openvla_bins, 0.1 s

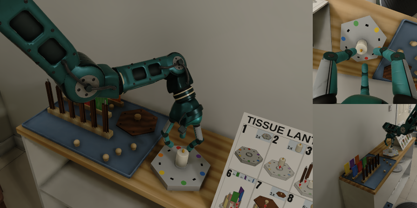R 77 116 805, -7 82 57, -74 -43 53, 48, tips 0 -32 152, 28 16 153, -28 16 153. Base. Camera 668, 8 -82 -57

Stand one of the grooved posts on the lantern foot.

112 113 130 127 123 122 69 128 129 128 128 128 128 128 128 128 128 128 128
